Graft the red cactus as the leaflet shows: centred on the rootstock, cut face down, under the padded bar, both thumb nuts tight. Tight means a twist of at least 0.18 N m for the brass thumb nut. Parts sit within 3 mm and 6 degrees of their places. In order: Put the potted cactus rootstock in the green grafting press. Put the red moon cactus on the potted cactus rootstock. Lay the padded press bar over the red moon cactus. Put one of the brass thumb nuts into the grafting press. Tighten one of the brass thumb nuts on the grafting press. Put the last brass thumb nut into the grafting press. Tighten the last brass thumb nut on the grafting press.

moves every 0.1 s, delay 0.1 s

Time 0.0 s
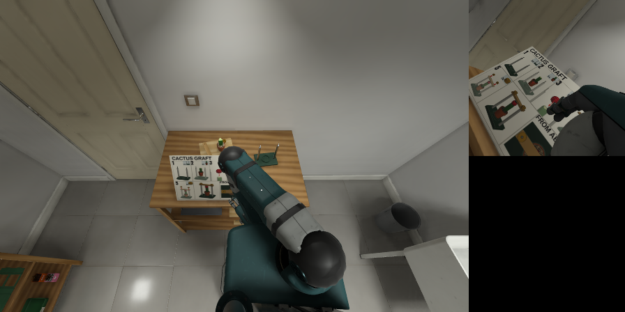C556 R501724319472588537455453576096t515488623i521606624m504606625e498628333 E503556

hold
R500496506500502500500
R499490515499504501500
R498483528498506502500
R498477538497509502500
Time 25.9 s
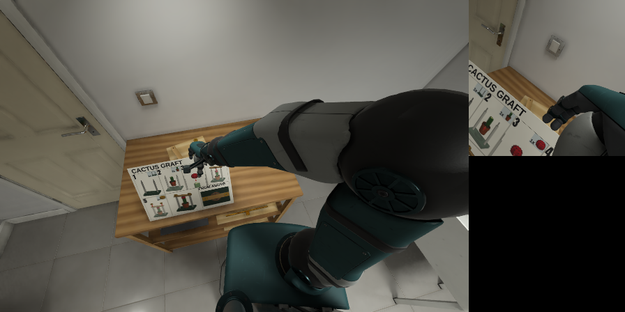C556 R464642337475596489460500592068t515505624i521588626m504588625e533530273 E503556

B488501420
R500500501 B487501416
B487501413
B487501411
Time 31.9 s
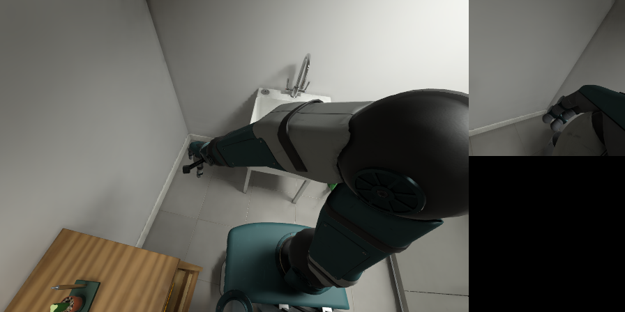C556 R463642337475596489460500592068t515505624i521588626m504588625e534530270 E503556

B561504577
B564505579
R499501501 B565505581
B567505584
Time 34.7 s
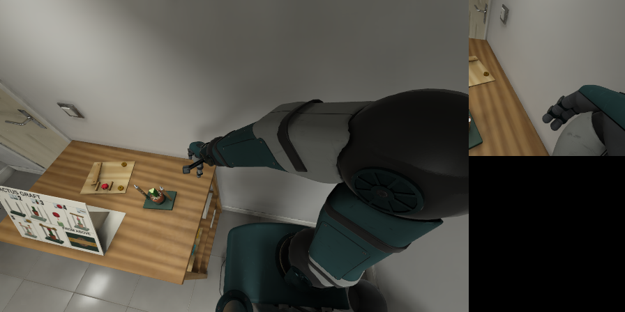C556 R463642337475596489460500592068t515505624i521588626m504588625e534530271 E503556

R501499499 B517501517
R501499500 B513501512
R501500500 B508501507
hold
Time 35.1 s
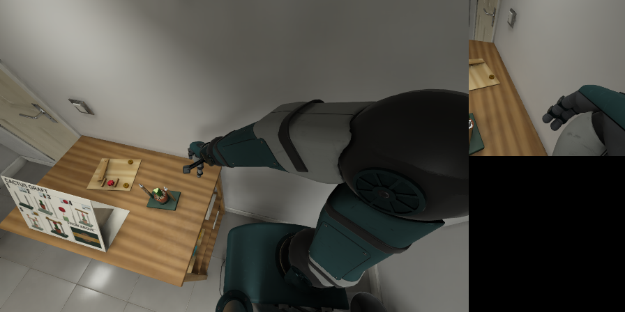C556 R463642337475596489460500592068t515505624i521588626m504588625e534530272 E503556

hold
hold
hold
hold
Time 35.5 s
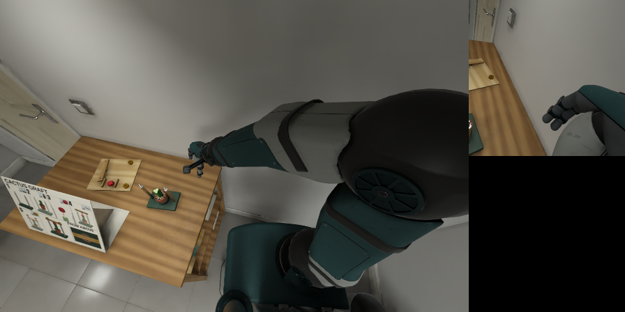C556 R463642337475596489460500592068t515505624i521588626m504588625e534530273 E503556

hold
hold
hold
hold
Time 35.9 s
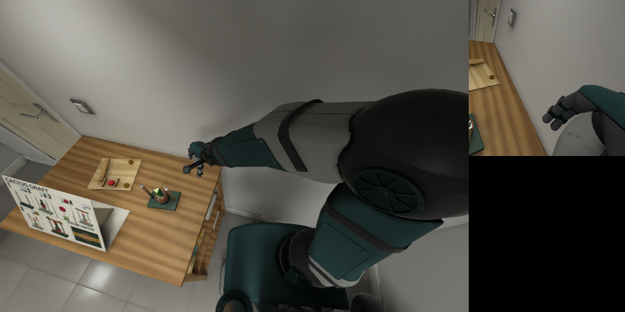C556 R463642337475596489460500592068t515505624i521588626m504588625e534530273 E503556

hold
B500500502
B501500507
B502500515
B503500524
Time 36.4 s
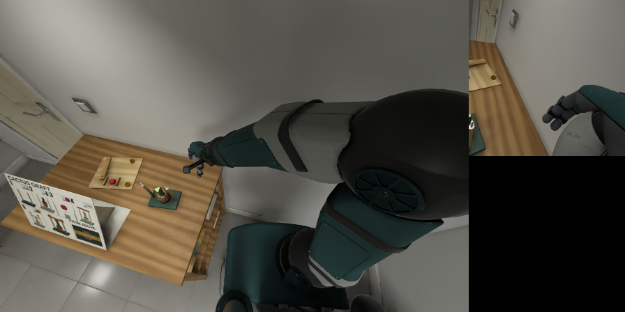C556 R463642337475596489460500592068t515505624i521588626m504588625e534530273 E503556

B504500532
B505500539
R499500499 B506500547
B507500554
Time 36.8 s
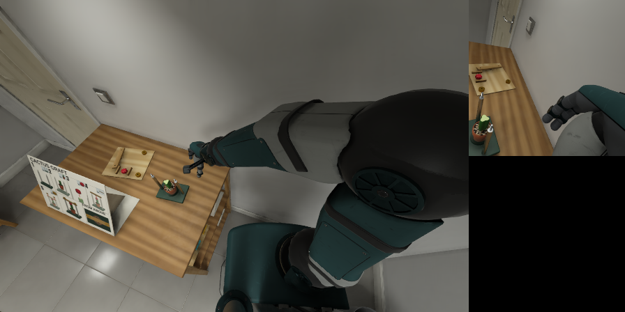C556 R463642337475596489460500592068t515505624i521588626m504588625e534530273 E503556

B508500560
B509500565
B509501571
B509501577
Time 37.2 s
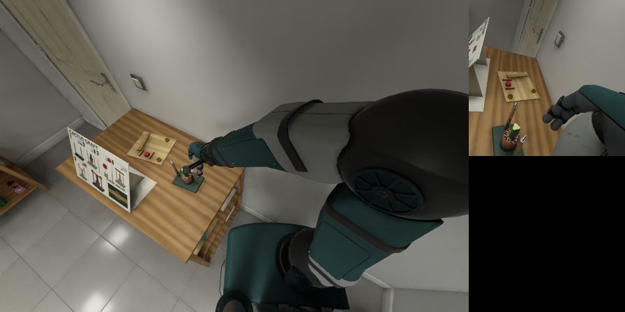C556 R463642337475596489460500592068t515505624i521588626m504588625e534530272 E503556

B509501580
B510501583
B511501586
B511501587
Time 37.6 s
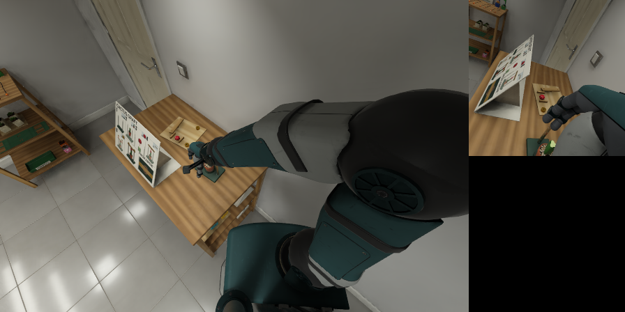C556 R463642337475596489460500592068t515505624i521588626m504588625e534530273 E503556

B510501586
B510501587
B510501586
B510501585
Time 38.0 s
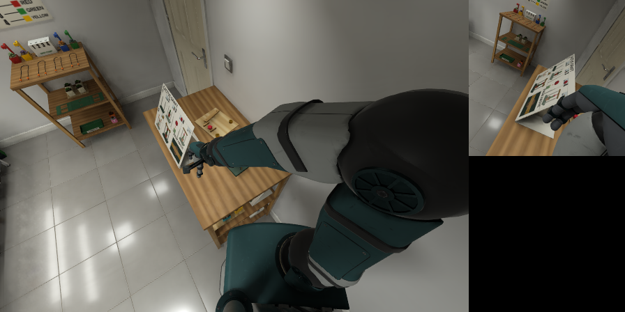C556 R463642337475596489460500592068t515505624i521588626m504588625e534530273 E503556

B510501581
B510501578
B509501573
B508501568
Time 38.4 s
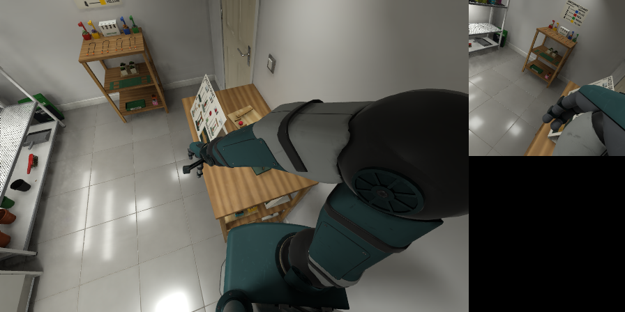C556 R463642337475596489460500592068t515505624i521588626m504588625e534530272 E503556

B507501563
B506501556
B506501549
B505501542
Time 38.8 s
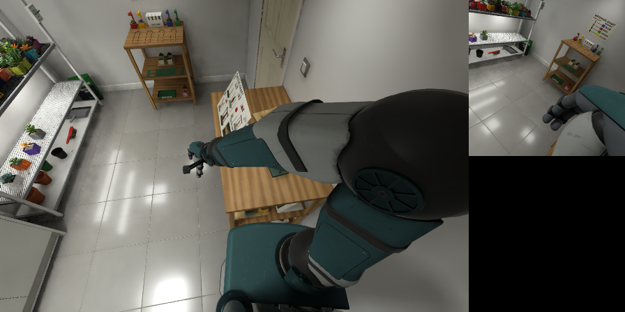C556 R463642337475596489460500592068t515505624i521588626m504588625e534530273 E503556

B504501534
B502501526
R501500500 B502501518
B501501510
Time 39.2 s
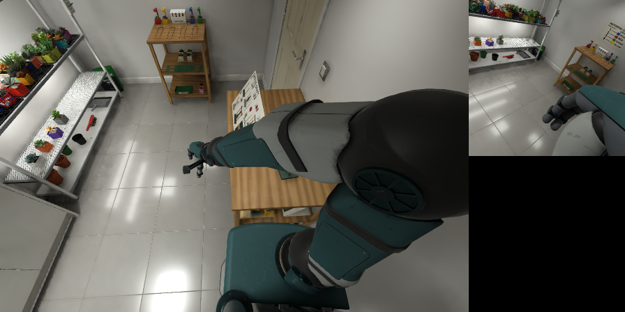C556 R463642337475596489460500592068t515505624i521588626m504588625e534530273 E503556

hold
hold
hold
B500500500
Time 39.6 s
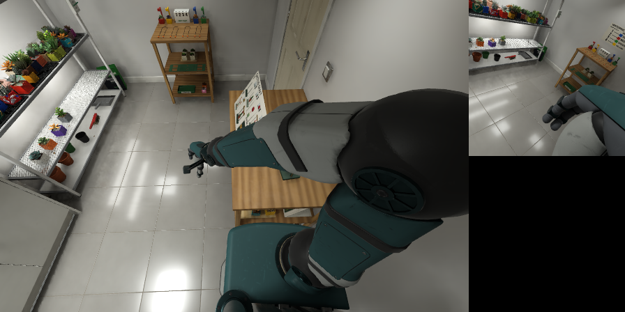C556 R463642337475596489460500592068t515505624i521588626m504588625e534530273 E503556

R500504500e500504500
R500510500e500510500
R500517500e500517500
R500522500e499521501
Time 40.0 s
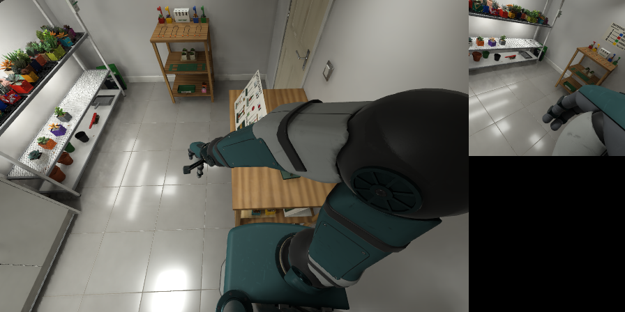C556 R463643337475596489460500592068t515505624i521588626m504588625e533529273 E503556

R500526500e497523503
R501526500e497522503
R501524500e498521502
R500520500e500521500
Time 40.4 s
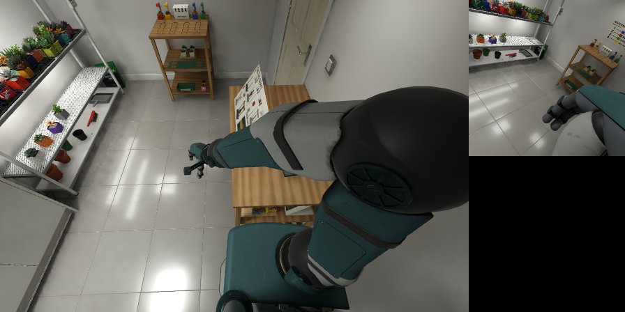C556 R464644337475596489460500592068t515505624i521588626m504588625e533529274 E503556

R500520500e501521499
R500521500e501522499
R500522500e500522500
R500522500e500522500
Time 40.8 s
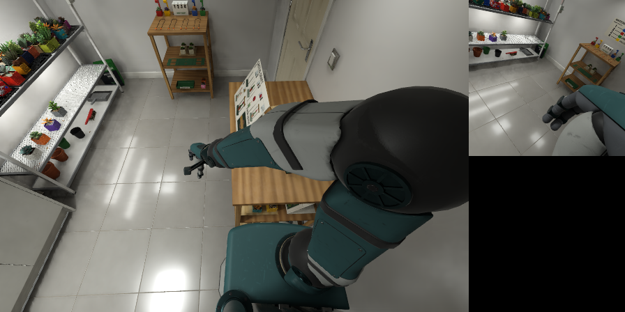C556 R464644337475596489460500592068t515505624i521588626m504588625e533529274 E503556

R500521500e500522500
R500521500e501522499
R500521500e501522499
R500522500e500522500
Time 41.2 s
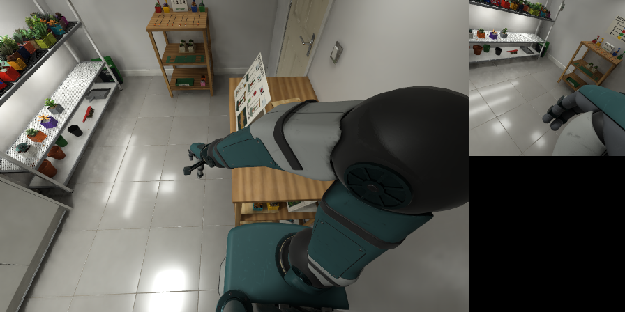C556 R463644337475596489460500592068t515505624i521588626m504588625e533529274 E503556

R500522500e500522500
R500521500e501522500
R501518500e503521497
R501513500e504518496
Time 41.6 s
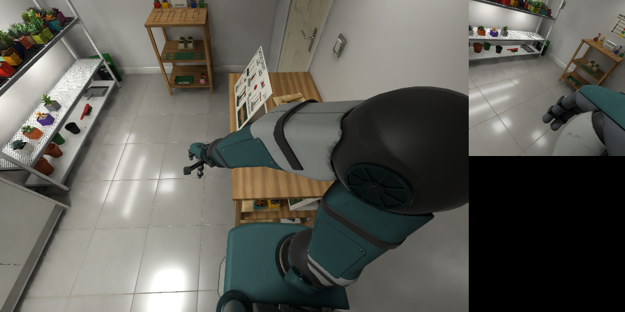C556 R463644337475596489460500592068t515505624i521588626m504588625e533529274 E503556

Re503510497
hold
hold
R500501500
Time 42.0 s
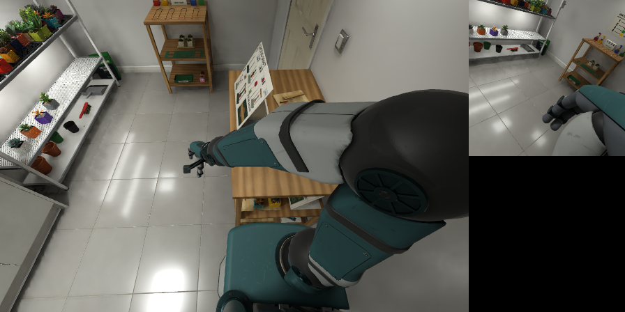C556 R464642337475596489460500592068t515505624i521588626m504588625e534530273 E503556

hold
Rt500504500i500498500m501496500
R506499507498503499500t500512500i500490500m501488500
R514498517496506497500t500512500i500490500m500488500
R524495529494510496500t500509500i500490500m500495500
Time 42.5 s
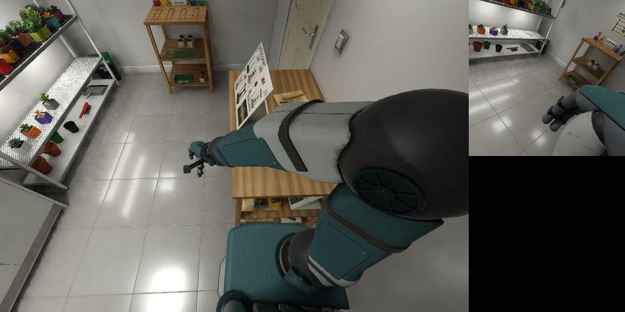C556 R464642337475596489461500592065t515507624i521587626m504586626e534530273 E503556

R534494537493514495500t500503500m500497500
R541492540493516496500t500499500i500498500
R544491540493517498500t501508499i500493499m500494499
R546490539495518499500t500502500i500498500m500499500
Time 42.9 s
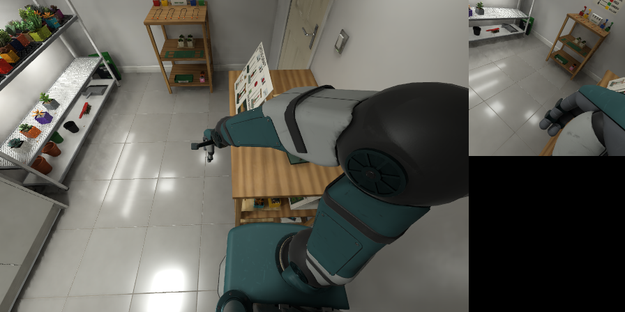C556 R476640351478596484479511597044t515517624i521576626m504577626e535530276 E503556

R548490539497518500500t500501500i500501500
R550491538498518501500
R551491536499517501500
R551492535501517502500
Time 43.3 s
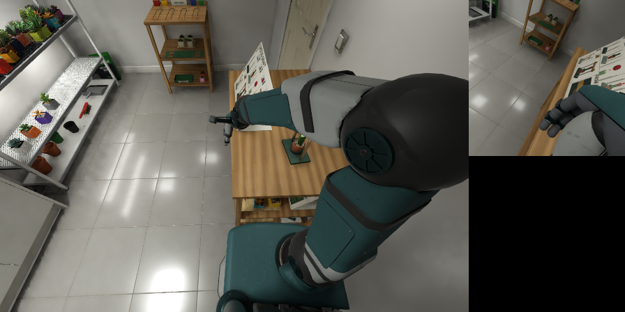C556 R493636366474595484504517598041t515519624i521575626m504575626e537531279 E503556

R551492535502517502500
R552493534503517503500
R552494534504516503500
R551495534505516503500
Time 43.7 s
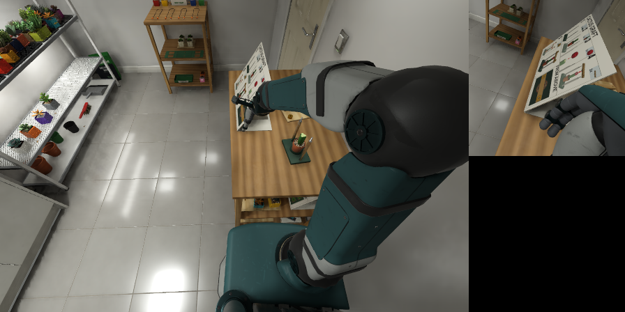C556 R512632380467594493526517595042t515519624i521575626m504575626e540531283 E503556

R551497534506515503500
R550499535507515503500
R550501536508514503500
R548504537508513502500
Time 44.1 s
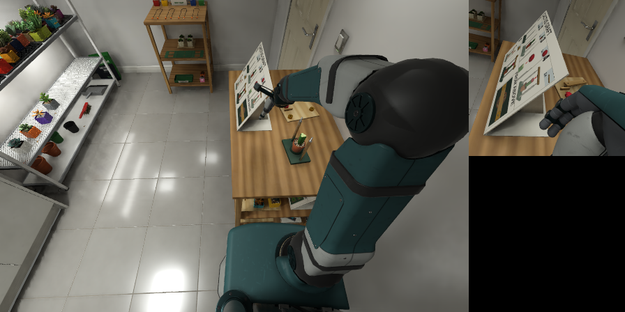C556 R531631395463593507546512588042t515519624i521575626m504575626e543533289 E503556

R546507537509512502500
R544510539509511502500
R542512540508510502500
R539516541507508501500
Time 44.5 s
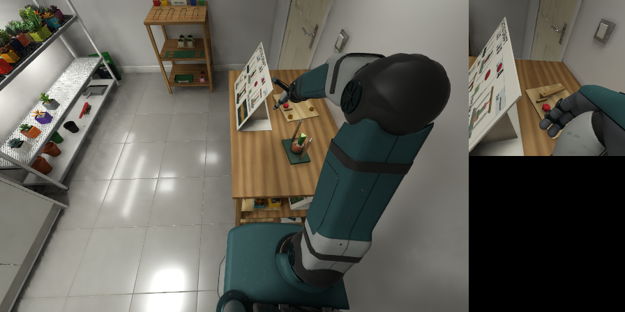C556 R547632409462590522558505581042t515519624i521575626m504575626e547538300 E503556

R536519542507507501500
R532523543506506501500
R529526544505505501500
R526529544504504501500
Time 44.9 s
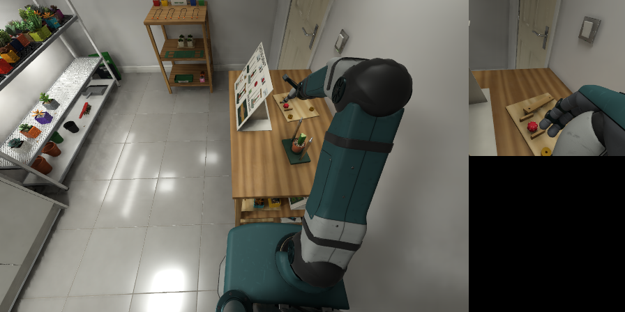C556 R561639426464587533567500574042t515519624i521575626m504575626e552548315 E503556

R523531544503503501500
R519534543502502500500
R516537543501501500500
R513539541500501500500
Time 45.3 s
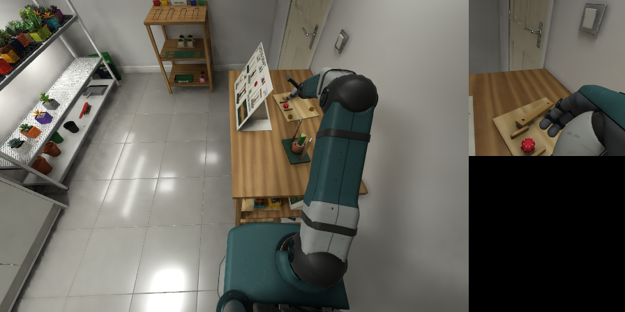C556 R571652447465585538571498570042t515519624i521575626m504575626e557564330 E503556

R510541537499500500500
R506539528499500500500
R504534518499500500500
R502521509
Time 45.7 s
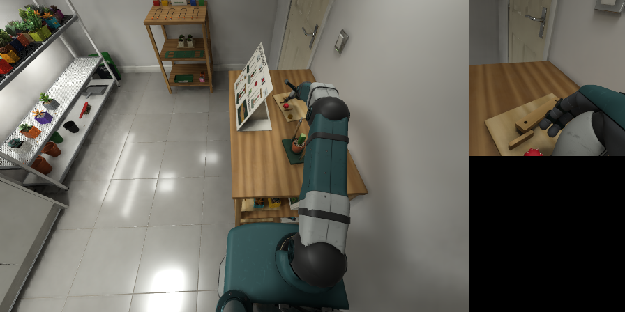C556 R575668461464586536571500570042t515519624i521575626m504575626e560587341 E503556

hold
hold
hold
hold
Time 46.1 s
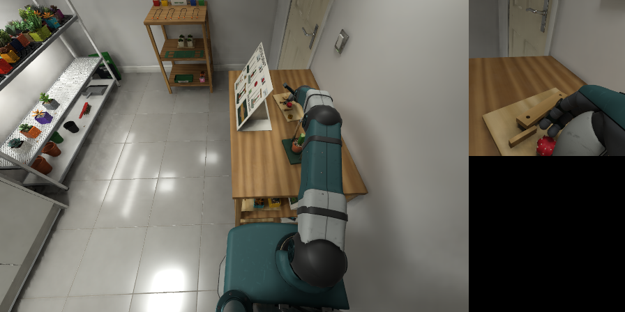C556 R576674464464586536571500570042t515519624i521575626m504575626e560594343 E503556

hold
R500500500 B501500498
B505500490
B510500478
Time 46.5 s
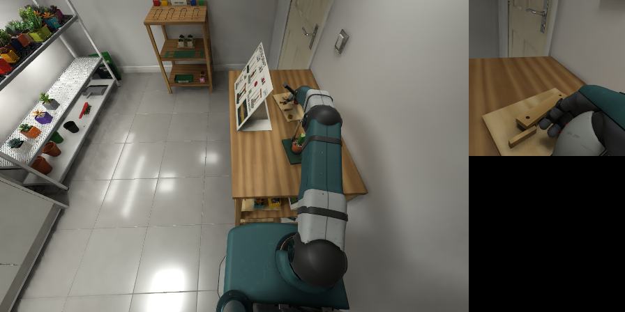C556 R576673464464586536571500570042t515519624i521575626m504575626e560594343 E503556

R501501501 B512500472
B508500480
hold
hold
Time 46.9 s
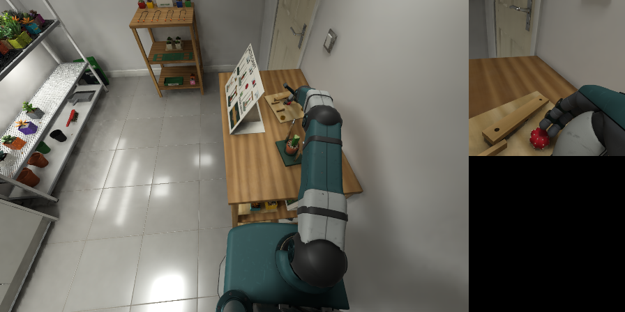C556 R576674464464586536571500570042t515519624i521575626m504575626e560594343 E503556

hold
hold
hold
hold
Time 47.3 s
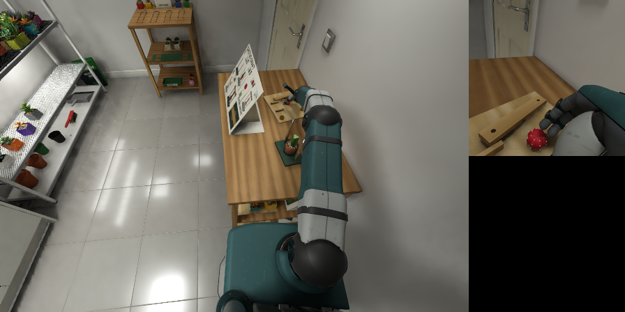C556 R576674464464586536571500570042t515519624i521575626m504575626e560594343 E503556

R499500505500497497500t500499500i500501500m500501500 B500500500
R499500510501494494500
R499501513501492492500
R499501512501493492500t500499500
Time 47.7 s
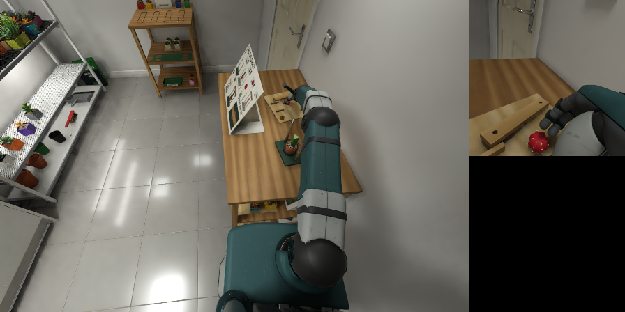C556 R576674466467587535568497573043t515518624i521576626m504576626e560597344 E503556

R499501507501495495500
R499500503
hold
hold
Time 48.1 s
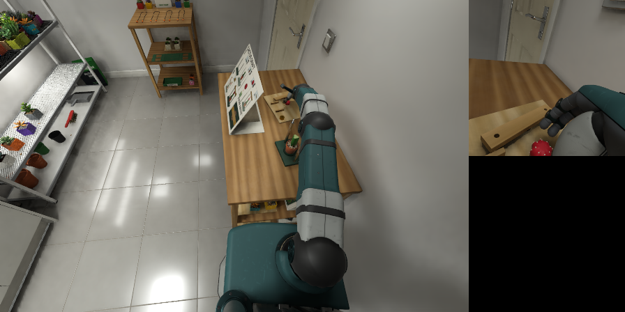C556 R575674469471589534562491578044t515518624i521576626m504576626e560602345 E503556

R506508503502503503500
R511516505503506505500
R510522505503505504500
R506520503502503502500
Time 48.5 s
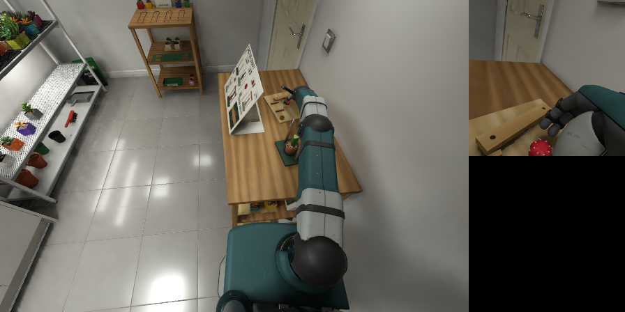C556 R577676470470588536565491576044t515518624i521576626m504576626e561606346 E503556

R502513501
hold
hold
Rt500505500i500494500m500495500
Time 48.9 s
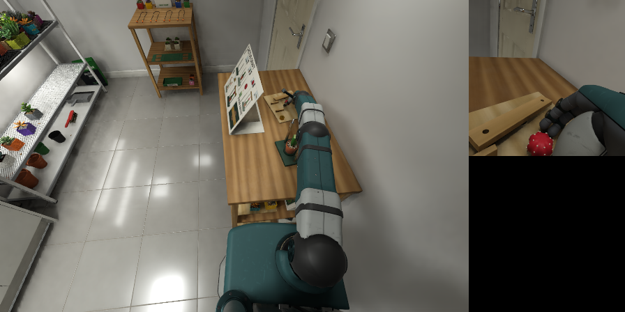C556 R579682471469586539568492573044t515518624i521576626m504576625e561613346 E503556

hold
Rt500505500i500494500m500495500
Rt500504500i500494500m500495500
Rt500504500i500494500m500495500
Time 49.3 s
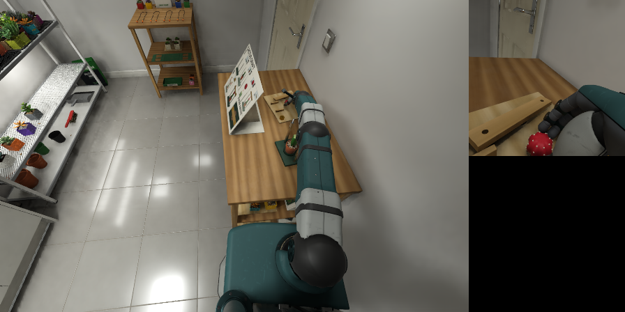C556 R579682471469586539568491573034t515522624i521570626m504572625e561613346 E503556

Rt500504500i500494500m500495500
Rt500499500i500499500m500495500
Rm500495500
Rm500495500
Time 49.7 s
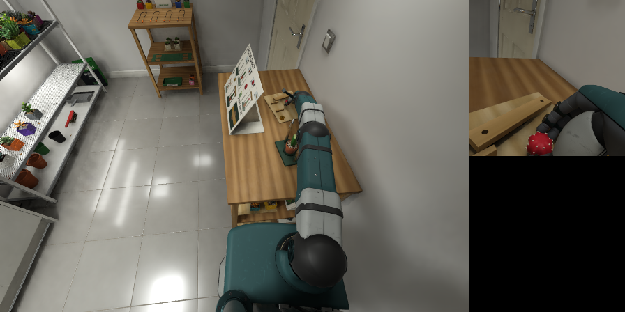C556 R579682471469586539568491573029t515523625i521567626m505567626e561613346 E503556

Rm499494500
Rt500504499i500496499m499499499
Rt500509499i500494499m500499499
R499501500
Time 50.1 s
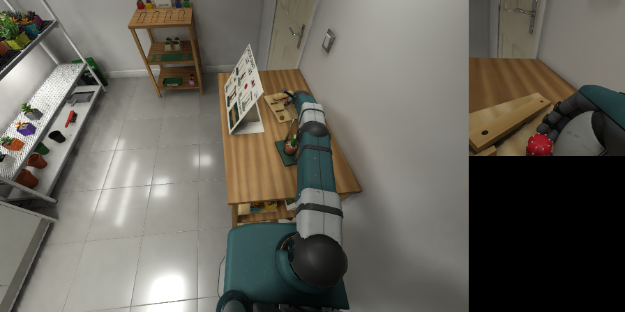C556 R579682471469586539568491573028t515522624i521565626m504565626e561613346 E503556

R500494499i500495499m500498499
R500487498m500497499
R500480491t501505499i500496499m500498499
R499476480500501501500
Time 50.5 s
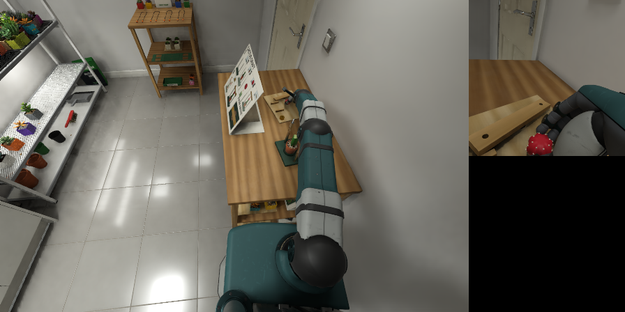C556 R579679470469586539568491573026t515524625i522565626m504565625e561609345 E503556

R499471469500502501500
R499468460t501506499i499496499
R499466456499502501500t501507499
R499467455t501508498i499495498
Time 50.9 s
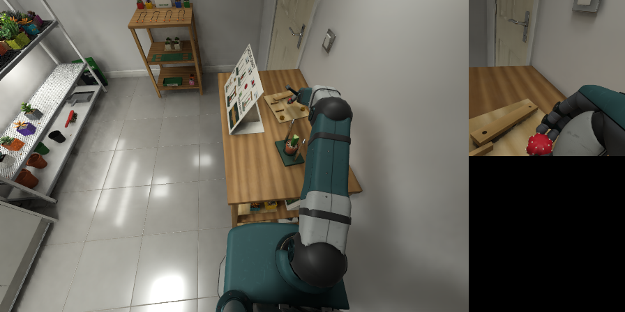C556 R579669459469586540569492572027t515523625i522565626m504565625e561585340 E503556

R499468455499501500500
R499468454498501500500m500498500
R498468454498501500500t500507499i500495499
R498469454
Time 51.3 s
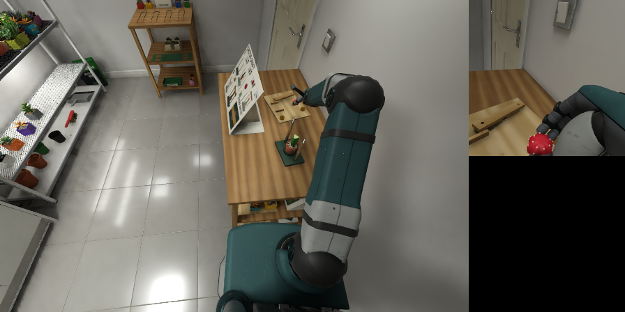C556 R579656441469586541571492570026t515524624i521565625m504565625e560562328 E503556

R497471454499501499500
R496473453498500499500
R495475451498500499500
R494478450498500499500
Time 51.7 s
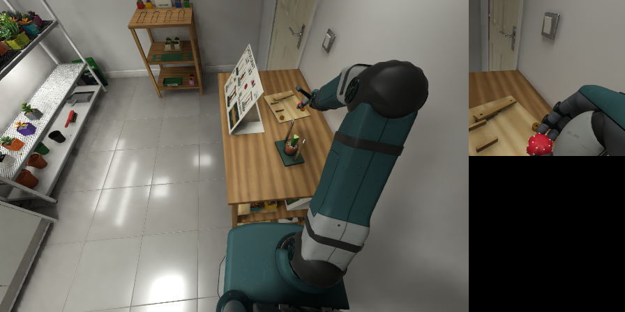C556 R578642419471587540572492569026t515524625i521564625m504565626e557546312 E503556

R492484449
R489491448
R485503449500500500500
R482514453
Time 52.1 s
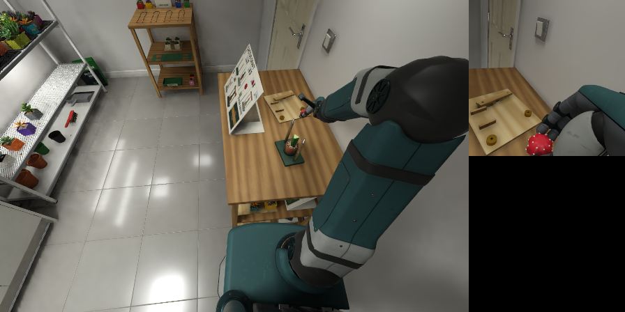C556 R574637397472587540572491569026t515524625i521564625m504565626e553536295 E503556

R483523463500500501500
R486527474501500501500
R492526486t501505499i500497499
R496521495500500501500
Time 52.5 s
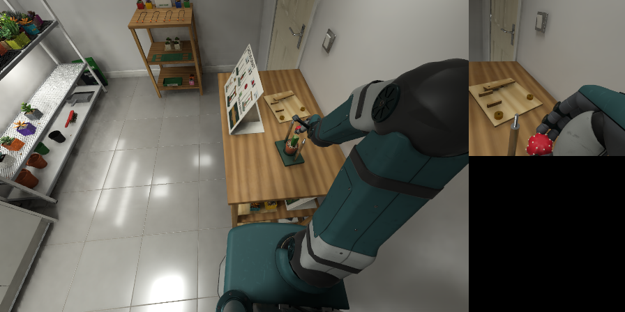C556 R568646383471586541572491569026t515524625i521564625m504565626e551533289 E503556

R499512499499500501500
R500504500
hold
R500500500
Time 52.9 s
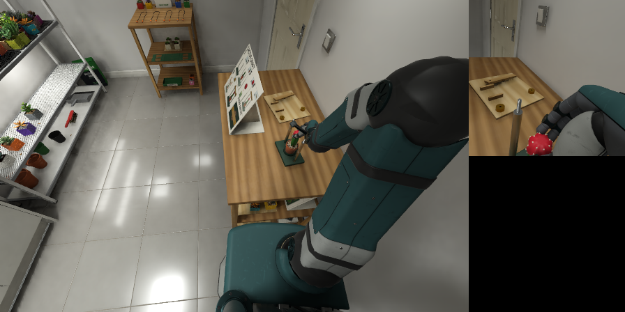C556 R568650383471586541572492569027t515523625i521564625m504565626e552535293 E503556

R500501501
R500505501
R501508500500500499500
R501507500
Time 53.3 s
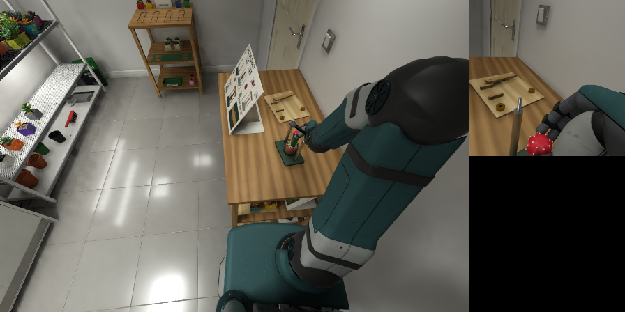C556 R568651383471586541572492569027t515523625i521564625m504565626e552535294 E503556

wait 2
R500500500500500500500t500504499m500499499
Rt500501500i500499500m500499500
Rt500499500i500501500m500501500
Rt500497500i500503500m500503500
